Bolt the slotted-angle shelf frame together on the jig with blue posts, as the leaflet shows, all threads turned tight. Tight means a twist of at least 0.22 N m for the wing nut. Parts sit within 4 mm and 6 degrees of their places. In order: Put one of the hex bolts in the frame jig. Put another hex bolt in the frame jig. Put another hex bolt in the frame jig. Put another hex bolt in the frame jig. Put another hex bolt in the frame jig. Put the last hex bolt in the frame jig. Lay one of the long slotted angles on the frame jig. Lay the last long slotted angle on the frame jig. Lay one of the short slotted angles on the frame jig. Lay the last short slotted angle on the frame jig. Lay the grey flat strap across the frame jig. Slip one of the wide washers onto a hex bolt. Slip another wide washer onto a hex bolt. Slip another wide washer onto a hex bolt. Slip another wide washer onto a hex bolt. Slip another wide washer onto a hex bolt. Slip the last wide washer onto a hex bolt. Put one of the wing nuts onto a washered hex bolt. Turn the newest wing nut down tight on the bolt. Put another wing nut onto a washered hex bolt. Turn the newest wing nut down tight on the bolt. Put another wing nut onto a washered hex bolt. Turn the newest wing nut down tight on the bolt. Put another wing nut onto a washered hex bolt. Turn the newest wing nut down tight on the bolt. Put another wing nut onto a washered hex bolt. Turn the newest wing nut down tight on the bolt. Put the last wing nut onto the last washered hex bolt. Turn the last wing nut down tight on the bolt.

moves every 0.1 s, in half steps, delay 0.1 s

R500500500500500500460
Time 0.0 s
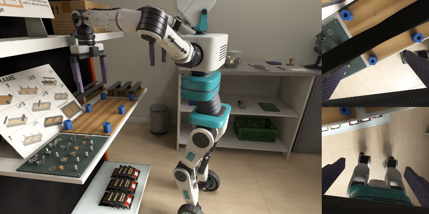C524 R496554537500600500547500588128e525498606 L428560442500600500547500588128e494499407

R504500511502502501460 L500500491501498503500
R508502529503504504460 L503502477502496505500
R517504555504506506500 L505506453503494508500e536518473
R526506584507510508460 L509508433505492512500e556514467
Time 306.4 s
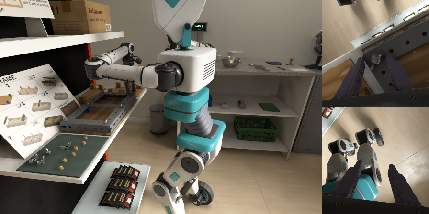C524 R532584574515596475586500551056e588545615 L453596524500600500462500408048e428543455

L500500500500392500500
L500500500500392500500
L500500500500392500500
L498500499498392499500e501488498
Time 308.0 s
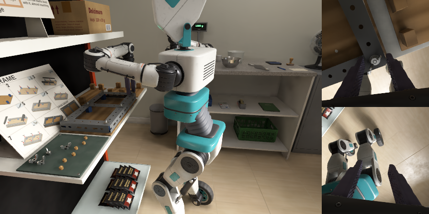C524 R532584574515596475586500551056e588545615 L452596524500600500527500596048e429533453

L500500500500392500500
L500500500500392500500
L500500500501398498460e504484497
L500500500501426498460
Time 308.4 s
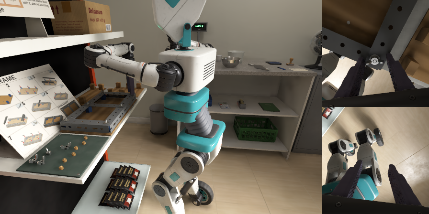C524 R532584574515596475586500551056e588545615 L452596524499600500449500586048e430530453

L500500500500458500460
L499500502500482500464
hold
hold
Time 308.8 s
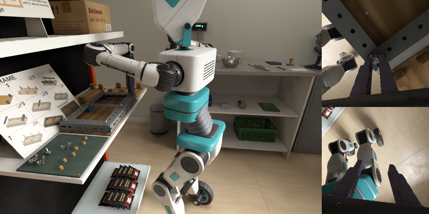C524 R532584574515596475586500551056e588545615 L453596524500600500420500560015e430528453

hold
hold
L499500502502542501500
L499500502502584501500
L499500502502602501500e497514501
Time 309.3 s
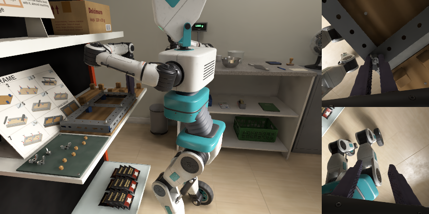C524 R532584574515596475586500551056e588545615 L453596524500600500428501569015e430528453

L499500502502604501500
L499500502500602500500
L499500502500602500500
L498500504502602501500e497510501
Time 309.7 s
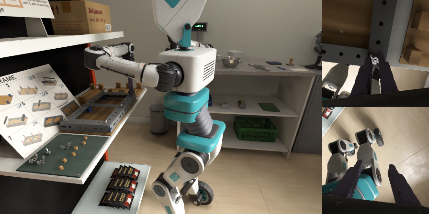C524 R532584574515596475586500551056e588546615 L453596524500600500495500600015e429532453

L498500504502602501500
L498500504502602501500
L498500504502602501500
L498500504502602501500e498508499
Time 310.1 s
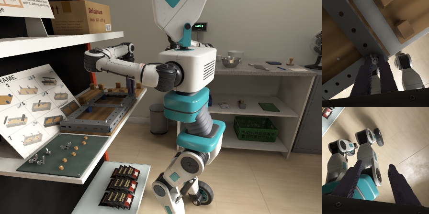C524 R532584574515596475586500551056e588545615 L453596524500600499565500576015e429535453

L498500504502602501500
L498500504502600501500
L498500504502600501500
L498500504502602501500e499508502
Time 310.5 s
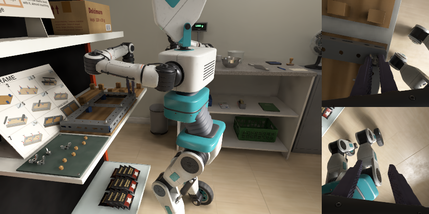C524 R532584574515596475586500551056e588545615 L453596524500600499599500511015e428537454

L498502504502602501500
L498502504502602501500
L498502504502602501500
L498502504502604501500e500504500
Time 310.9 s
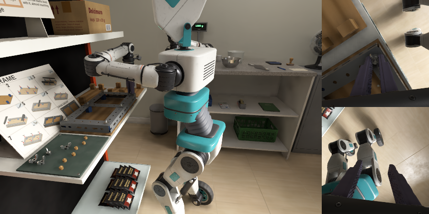C524 R532584574515596475586500551056e588545615 L453596524500600499580500440015e428539454

L499502502500598500500
L499502502500572500500
L499502502503544499500
L499502502503524499500
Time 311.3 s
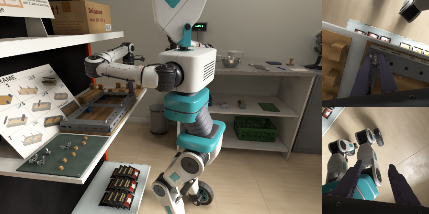C524 R532584574515596475586500551056e588546615 L453596524500600499528499404015e428541454

hold
L498502504500506500500
hold
hold
L499500502500500500500
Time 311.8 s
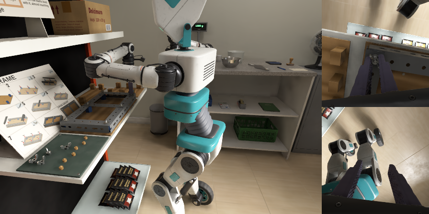C524 R532584574515596475586500551056e588546615 L453596524500600500519500402015e428541454

hold
hold
hold
L500500500500500500500
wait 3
L500500500500500500531
hold
L500500500500502500500
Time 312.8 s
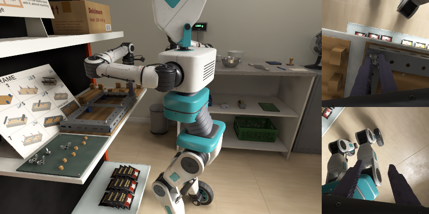C524 R532584574515596475586500551056e588546615 L453596524500600500521500402015e428541454

hold
hold
hold
hold
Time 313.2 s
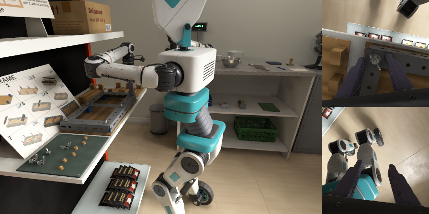C524 R532584574515596475586500551056e588546615 L453596524500600500520500402046e428541454

L499486502500504500500
L499466502
L497464492
L493482474500498500481
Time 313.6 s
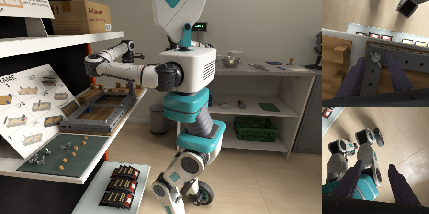C524 R532584574515596475586500551056e588546615 L452591524500600500518500402046e428539455

L481498448500494500500
L472502421500488500500
L466502405500486500500
L466504401500486500500e499506393
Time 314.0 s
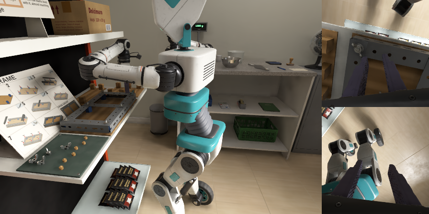C524 R532584575515596475586500551056e588546615 L448590511500600500524500403027e426540444

L466506401498486499500
L464506400498486499500
L464506400498486499500
L466506401498486499500
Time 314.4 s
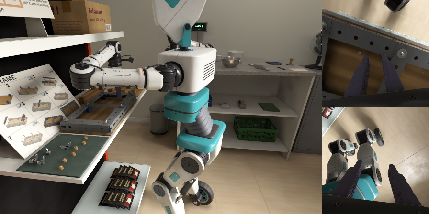C524 R532584574515596475586500550056e588546615 L440592489500600501535501406027e428542420

L466506401498486499500
L464506400497486501500
L464506400499486502500
L465506403500486500500
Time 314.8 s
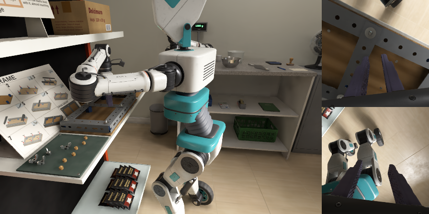C524 R532584574515596475586500550056e588546615 L432593467500600500544500410027e436546397

L465506403498486499500
L464506402497486501500
L464506400497486501500
L466506401500486500500
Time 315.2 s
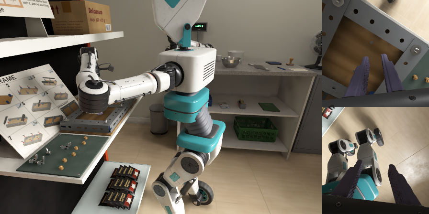C524 R532584574515596475586500550056e588546615 L425594446500600500554500416027e450548380

L464506400500486500500
L464508400497486501500
L465510403497488501500
L465514403499486502500e541504476
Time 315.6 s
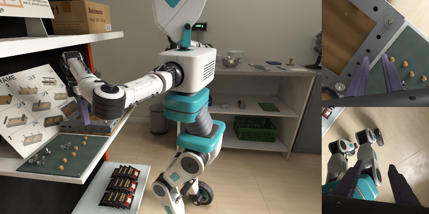C524 R532584574515596475586500550056e588546615 L417596424500600500562500422027e463548370

L465518403499486502500e537506480
L466522405499486502500e529504486
L474520422500490500500e521502488
L482516446499492502500
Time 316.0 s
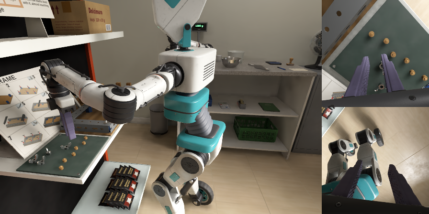C524 R532584574515596475586500551056e588546615 L410600403500600501570500428027e472549366

L489508472
L496504489
hold
hold
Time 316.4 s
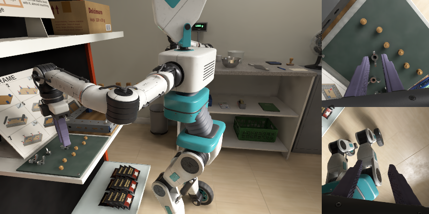C524 R532584574515596475586500551056e588546615 L408602398500600500571500430027e474549365

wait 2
L499506502500502500500
L497512501500506500500
L497520501500508500500
L500524500500506500500
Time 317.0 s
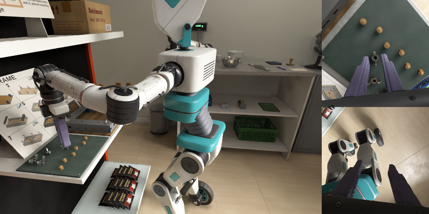C524 R532584574515596475586500551056e588546615 L408603398500600500570500429027e474549365

L500518500
L500510500
hold
L500502500
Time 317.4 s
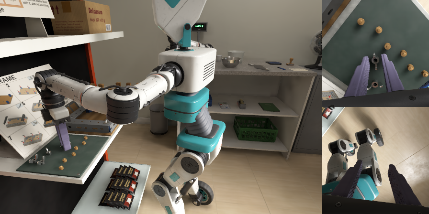C524 R532584574515596475586500551056e588546615 L408607398500600500568500427027e474549365

L500500500500500500474
hold
hold
hold
hold
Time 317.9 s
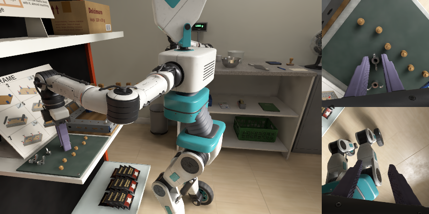C524 R532584574515596475586500551056e588546615 L408607398500600500568500427026e474549365

hold
L500498500
L500488500
L499480502
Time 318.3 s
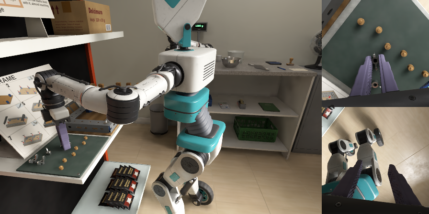C524 R532584574515596475586500551056e588546615 L408607398500600500568500427015e474549365

L495480511500494500500
L489486523498486499500
L477484542498478499500
L471480559501470498500
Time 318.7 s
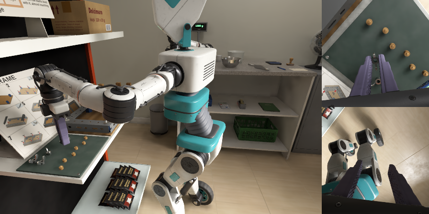C524 R532584574515596475586500551056e588546615 L406603402500600500573500432015e472549366

L470476565500464500500
L472476566500462500500
L474476567502462501500
L475476568502464501500
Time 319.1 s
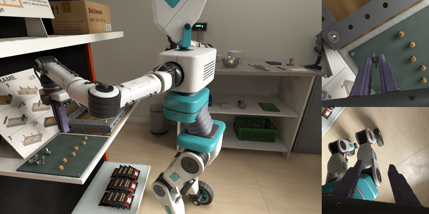C524 R532584574515596475586500551056e588546615 L399598416500600500589500454015e460549372

L478478567500464500500
L480480568500462500500
L482486569500462500500
L484492568500464500500e461492543
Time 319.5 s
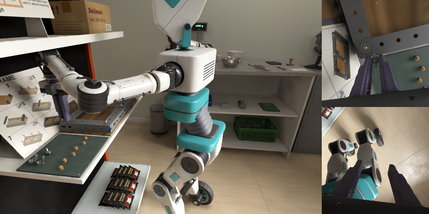C524 R532584574515596475586500551056e588546615 L395593431500600500598500480015e449548381

L487498567500464500500e464492542
L491500569502462501500e469490540
L492500570502462501500e467494544
L492498570500464500500e467498549
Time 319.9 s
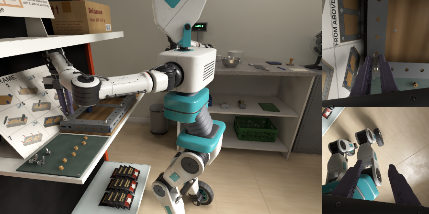C524 R532584574515596475586500551056e588546615 L392592446500600500600500508015e441546391

L497500570500464500500e469498549
L499502571500462500500e475494546
L500500572502462501500
L503500571502464501500
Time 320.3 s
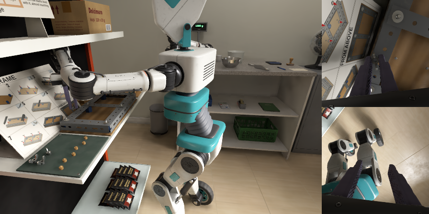C524 R532584574515596475586500551056e588546615 L391592461500600500593500536015e434546401

L508500571500464500500
L509500571500462500500
L509500571500462500500
L511500568502466501500
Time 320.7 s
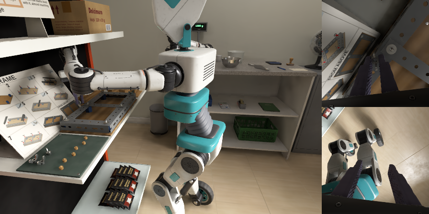C524 R532584574515596475586500551056e588546615 L393592477500600500580500560015e429545413

L509500554502474501500
L506500534500482500500
L503500517
hold
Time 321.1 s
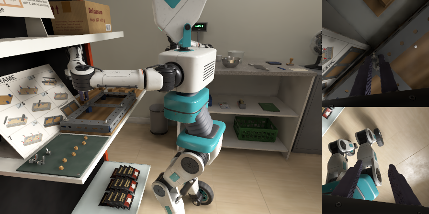C524 R532584574515596475586500551056e588546615 L395592487500600500568500573015e427544422

hold
hold
L504500495
L509500491
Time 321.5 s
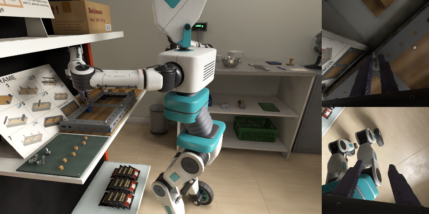C524 R532584574515596475586500551056e588546615 L395592487500600500568500573015e427544422

L514502485
L518502482
L514502485
L511502492
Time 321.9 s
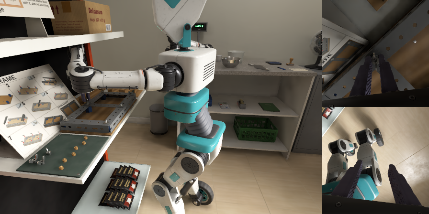C524 R532584574515596475586500551056e588546615 L398593484499600500568500573015e428545419

hold
hold
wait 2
L500502500
L500504500
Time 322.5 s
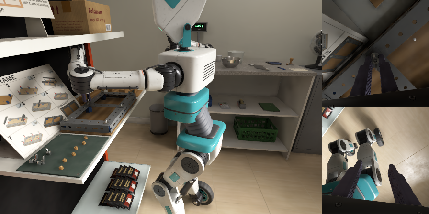C524 R532584574515596475586500551056e588546615 L399593483500600500568500573015e428545417

L500508500
L500510500
L498510499
L498508499
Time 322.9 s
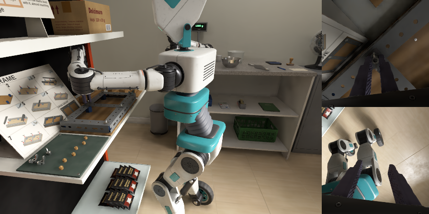C524 R532584574515596475586500551056e588546615 L399595483500600500568500573015e428546417

L500506500
L500506500500498500500
hold
L498500499500500500500
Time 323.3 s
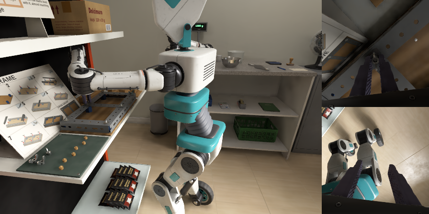C524 R532584574515596475586500551056e588546615 L399595483500600500568500574015e428546417

hold
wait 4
L500502500500546500500
L500504500500592500500
L498504499500610500500
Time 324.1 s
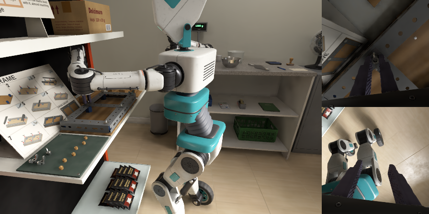C524 R532584574515596475586500551056e588546615 L399595483500600500577500564015e428547417

L498504499500610500500e501498498
L500504500499610502500
L500504500499612502500
L500504500500612500500
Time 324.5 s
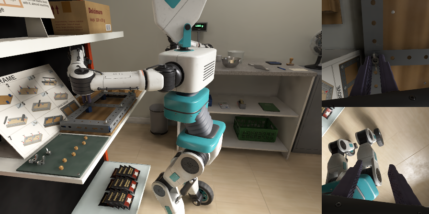C524 R532584574515596475586500551056e588546615 L399595483500600500599500487015e428547417

L500504500500612500500
L500504500500612500500e501498498
L500502500500612500500
L501502498500610500500
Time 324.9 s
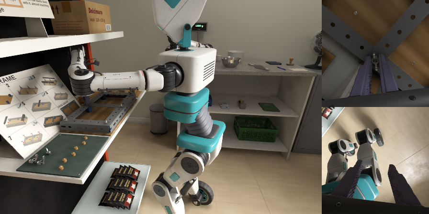C524 R532584574515596475586500551056e588546615 L399595483500600500556500417015e428547417

L501502498500610500500
L501502498499612502500e500498500
L501502498499606502532
L501502498498576499500
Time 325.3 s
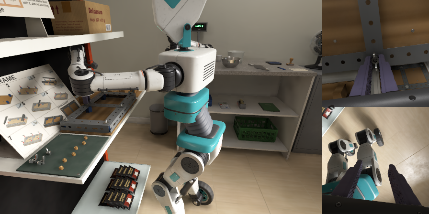C524 R532584575515596475586500551056e588546615 L399595484500600501477501403015e428547417

L501502498498534499500
L501502498498472499500
L500500500500420500500
L500498500500396500500e500496500
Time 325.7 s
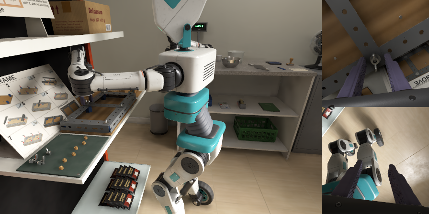C524 R532584574515596475586500551056e588546615 L399595483500600500454500411048e428548417

L500498500500390500500
L500500500500390500500
L500500500500392500500e500496500
L500500500500392500500
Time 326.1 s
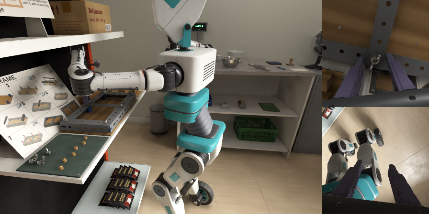C524 R532584574515596475586500551056e588546615 L399595483500600500532500405048e428547417

L500500500500390500500
L500500500500390500500
L500500500500392500500e501498498
L502500501501392498500
